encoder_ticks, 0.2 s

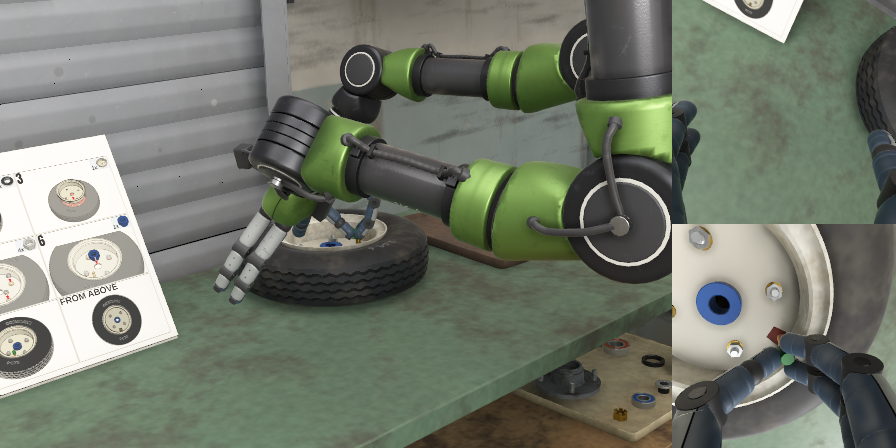R joints -15 30 61 15 -64 151, 650 -52 96, -13 -10 -99, -74 -65 16, 0, tips 0 -11 146, 12 6 146, -12 7 146. L joints 13 -15 115 52 -68 77, 510 221 152, 58 0 -81, 28 -94 20, 126, tips 0 76 145, 12 -74 147, -12 -74 146. Torso joints 787. Base. Camera -344 849 505, 72 -63 -29, -66 -75 -4
1878,2384,2746,2218,1325,3762,0,0,-11,146,12,6,146,-12,7,146,2199,1877,3358,2641,1278,2928,126,0,76,145,12,-74,147,-12,-74,146,787,0,0,2048

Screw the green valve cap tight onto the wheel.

1867,2368,2773,2110,1367,3981,0,0,-2,143,12,2,145,-12,3,145,2199,1877,3358,2641,1278,2928,126,0,76,145,12,-74,147,-12,-74,147,787,0,0,2048
